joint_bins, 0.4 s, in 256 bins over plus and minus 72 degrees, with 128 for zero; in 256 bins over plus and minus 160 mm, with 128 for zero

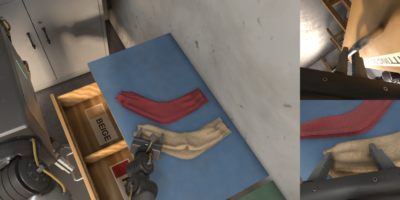R joints 32 49 -73 115 -8 -24 -128, 477 -123 820, 54 66 -53, 77 -63 0, 79. L joints 0 18 -109 100 51 -16 -53, 128 -85 708, 50 -76 -42, 67 3 74, 10. Torso joints 751. Base. Camera 242 -523 1926, 23 43 -87, 91 -42 4

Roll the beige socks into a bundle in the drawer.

127 127 128 126 129 130 127 159 128 128 128 128 128 128 128 0 128 128 128 128
